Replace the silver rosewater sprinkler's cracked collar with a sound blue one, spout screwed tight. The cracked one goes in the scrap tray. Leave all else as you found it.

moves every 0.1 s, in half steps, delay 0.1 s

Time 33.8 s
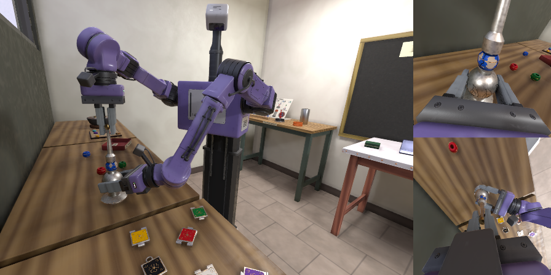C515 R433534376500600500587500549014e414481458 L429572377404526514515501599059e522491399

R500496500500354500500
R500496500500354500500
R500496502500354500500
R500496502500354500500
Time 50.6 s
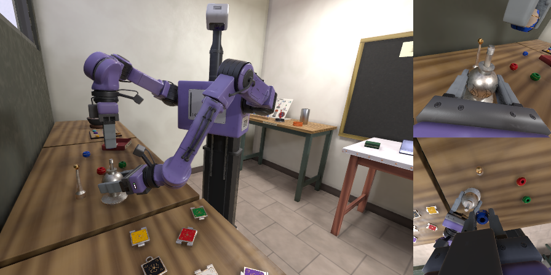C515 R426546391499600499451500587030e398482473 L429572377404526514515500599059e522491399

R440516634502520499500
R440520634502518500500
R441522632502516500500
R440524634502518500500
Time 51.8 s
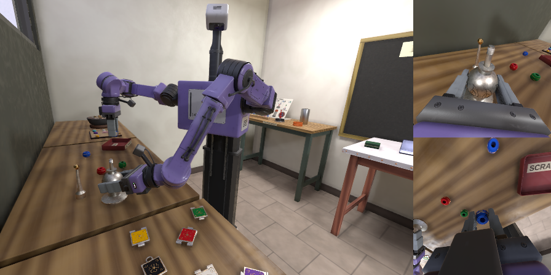C515 R397557455500600498484502599030e386517540 L429572377404526514515500599059e522491399

R443532631504518501500
R443536633504522501500e593572606
R442538634504524501500e599536605
R444542629504526501500e598510599
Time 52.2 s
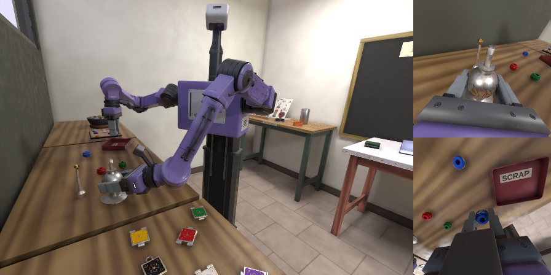C515 R388562475500600498494502600030e401534557 L429572377404526514515500599059e522491399

R445546621504530501500e594506581
R455546598504532501500
R468544567504530501500
R481534537502522500500
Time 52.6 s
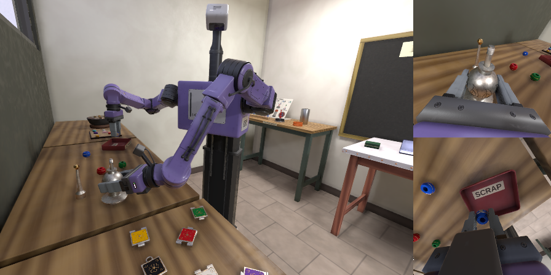C515 R380569493500600499510501599030e414535568 L429572377404526514515500599059e522491399

hold
hold
hold
R501500502
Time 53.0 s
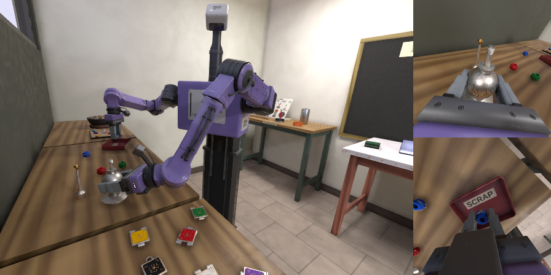C515 R379573496500600500518500598030e416536569 L429572377404526514515500599059e522491399

hold
R501502502
R500510500
R500524500
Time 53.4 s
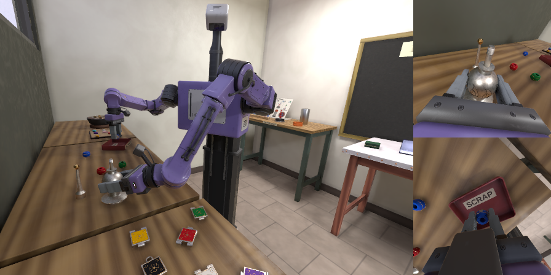C515 R379573496500600500518500598030e416536569 L429572377404526514515500599059e522491399

R500538500
R500548500
R502546500
R502536500
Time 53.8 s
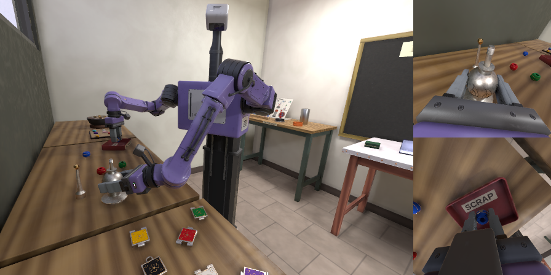C515 R379579496500600500518500598030e418538569 L429572377405526514515500599059e522491399

R502520500
R500508500
hold
hold
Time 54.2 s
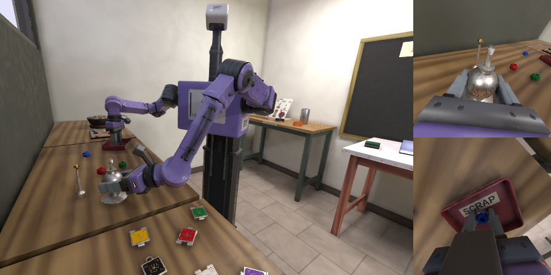C515 R379583496500600500518500598030e418539569 L429572377404526514515500599059e522491399

R500500500500500500518
hold
hold
hold
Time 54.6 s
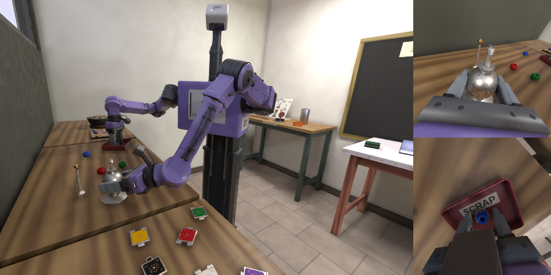C515 R379583496500600500518500598048e418539569 L429572377404526514515500599059e522491399

R502498500
R502488500
R500474500
R496452491
R489432475
R478432444
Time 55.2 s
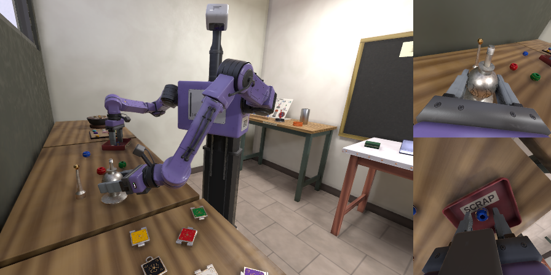C515 R379578496500600500518500598048e416537569 L429572377404526514515500599059e522491399

R464442414e404472435
R455462391
R449474382
R450484380
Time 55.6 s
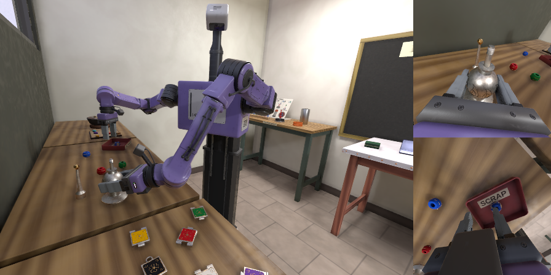C515 R373569482501600500518500598048e399531557 L429572377404526514515500599059e522491399

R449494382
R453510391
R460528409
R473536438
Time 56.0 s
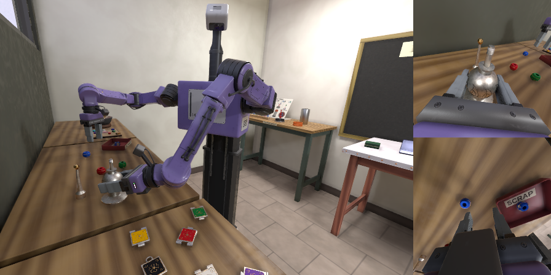C515 R365569463501600501517499598048e387519542 L429572377404526514515500599059e522491399

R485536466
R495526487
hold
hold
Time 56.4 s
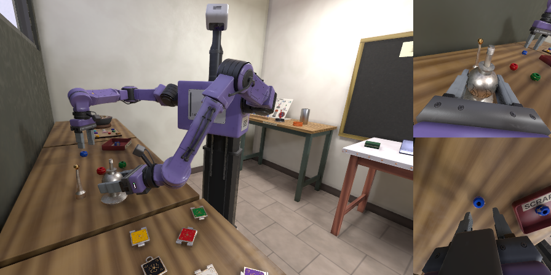C515 R362574457500600500518500598048e385515538 L429572377404526514515500599059e522491399

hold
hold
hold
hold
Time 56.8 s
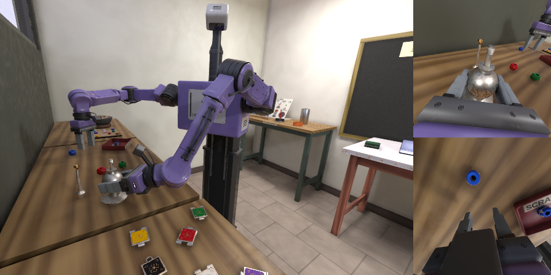C515 R362574457500600500518500598048e385515538 L429572377404526514515500599059e522491399

R491500502
R479502503
R455506506
R435510507
R420512508
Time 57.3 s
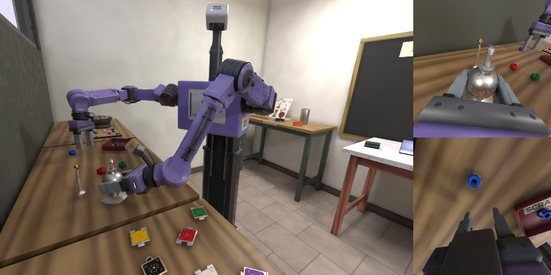C515 R358575458500600500518500598048e385514537 L429572377404526514515500599059e522491399

R418512510
R432510509
R451506507
R472502504500500502500
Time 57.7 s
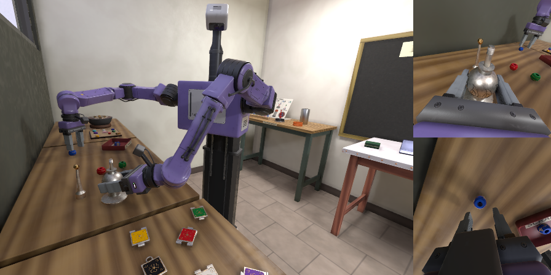C515 R346577459501600500518500598048e383510533 L429572377404526514515500599059e522491399

hold
hold
hold
R500512500
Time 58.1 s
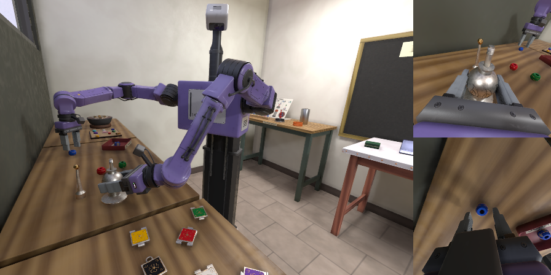C515 R343577460500600500518500598048e383510533 L429572377404526514515500599059e522491399

R498526500
R498536500
R500538500
R500528500
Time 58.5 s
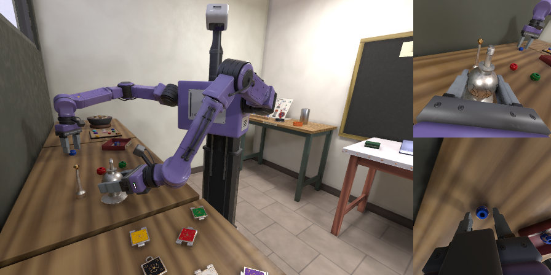C515 R343582459500600500518500598048e383509531 L429572377404526514515500599059e522491399

hold
hold
hold
hold
R500498500500500500492
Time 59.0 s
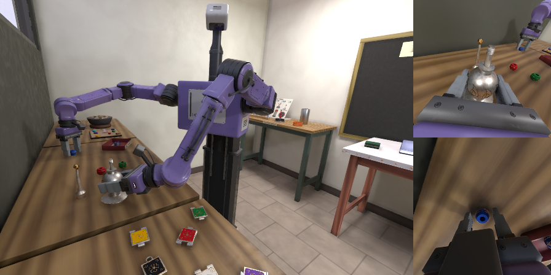C515 R343584459500600500518500598048e383509531 L429572377404526514515500599059e522491399

hold
R500498500500500500492
R502500500
R502500500500500500492
